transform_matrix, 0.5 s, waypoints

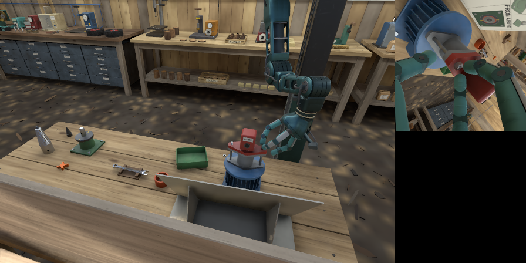R 16 416 214, 66 23 -72, 68 24 69, 33, tips 0 -46 152, 12 7 153, -12 7 153. Base. Camera 50 1076 692, 27 -78 -56, -95 -32 -1
matrix: -0.326 0.679 0.657 0.016 0.945 0.236 0.225 0.416 -0.002 0.695 -0.719 0.214; gripper: 0.033; thumb: 0.000 -0.046 0.152; index: 0.012 0.007 0.153; middle: -0.012 0.007 0.153
base: 0.000 0.000 0.000

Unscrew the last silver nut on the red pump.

matrix: 0.697 0.519 0.494 0.017 0.717 -0.502 -0.485 0.426 -0.004 0.692 -0.722 0.210; index: 0.013 0.007 0.153
